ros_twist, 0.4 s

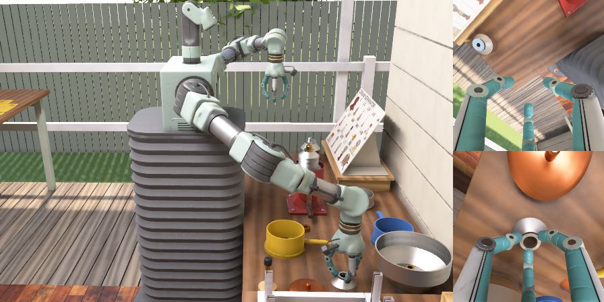R 502 -473 29, 0 0 -100, -11 99 0, 30, tips 0 -21 146, 22 13 146, -19 11 146. L 337 331 350, 0 0 -100, -11 -99 0, 55, tips 0 36 147, 31 -17 147, -31 -18 146. Base. Camera 210 -1627 861, -4 93 -36, 100 4 -1

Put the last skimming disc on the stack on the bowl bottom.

right_twist: {linear: {x: -0.002, y: 0.022, z: 0.188}, angular: {x: 0.00, y: -0.01, z: 0.09}}
right_gripper: {position: 0.015}
right_thumb: {thumb_x: 0.000, thumb_y: 0.007, thumb_z: -0.003}
right_index: {index_x: -0.006, index_y: -0.005, index_z: -0.004}
right_middle: {middle_x: 0.007, middle_y: -0.004, middle_z: -0.005}
left_twist: {linear: {x: 0.000, y: 0.000, z: 0.000}, angular: {x: 0.00, y: 0.00, z: 0.00}}
left_gripper: {position: 0.056}
left_thumb: {thumb_x: 0.000, thumb_y: 0.000, thumb_z: 0.000}
left_index: {index_x: 0.000, index_y: 0.000, index_z: 0.000}
left_middle: {middle_x: 0.000, middle_y: 0.000, middle_z: 0.000}
cmd_vel: {linear: {x: 0.000, y: 0.000}, angular: {z: 0.000}}
